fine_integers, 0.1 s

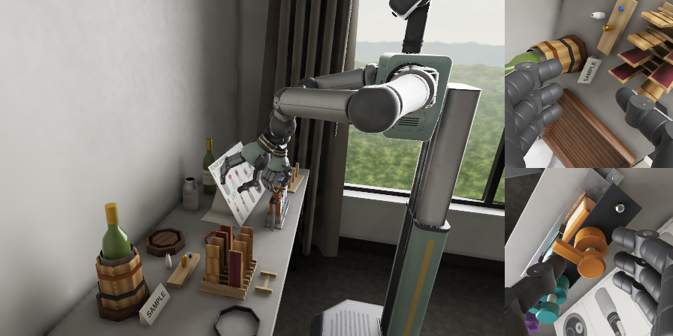R 486 -22 952, 1 0 -100, 75 66 1, 43, tips 0 -30 145, 23 29 147, 0 30 146, -23 29 146. L 565 381 1132, 59 18 -79, -73 -30 -61, 48, tips 0 34 145, 23 -32 147, 0 -32 147, -23 -32 147. Base. Camera 299 1258 1533, 21 -91 -36, -97 -24 3
48618,-2172,95245,12945,28489,129,4301,0,-3044,14530,2303,2897,14681,0,3027,14611,-2303,2928,14644,56515,38146,113167,-21170,14588,-5543,4768,0,3376,14508,2303,-3166,14663,0,-3162,14674,-2303,-3200,14675,0,0,0

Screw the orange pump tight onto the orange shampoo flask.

48686,-3558,97895,13226,27800,721,5060,0,-3632,14531,2303,3441,14681,0,3473,14664,-2303,3464,14645,56485,38139,113155,-21166,14587,-5536,4758,0,3388,14506,2303,-3171,14659,0,-3174,14670,-2303,-3221,14675,-13,-1,-1
